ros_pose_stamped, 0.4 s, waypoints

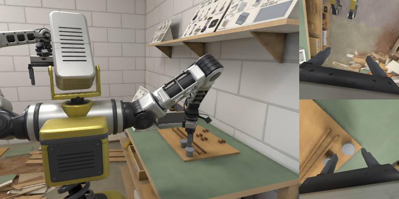R 208 -523 936, 0 0 -100, -83 56 0, 74. L 373 153 1246, 0 0 -100, 0 100 0, 110. Base. Camera -633 -55 1371, 94 -27 -22, -28 -96 1
right_pose: {position: {x: 0.2082, y: -0.5230, z: 0.9358}, orientation: {x: -0.469, y: 0.883, z: -0.002, w: 0.001}}
right_gripper: {position: 0.0736}
left_pose: {position: {x: 0.3734, y: 0.1532, z: 1.2459}, orientation: {x: -0.001, y: 1.000, z: -0.001, w: 0.000}}
left_gripper: {position: 0.1100}
base: {forward: 0.0000, left: 0.0000, turn_left: 0.000}

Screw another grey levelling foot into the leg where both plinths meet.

right_pose: {position: {x: 0.2124, y: -0.5243, z: 0.8960}, orientation: {x: -0.469, y: 0.883, z: 0.000, w: -0.003}}
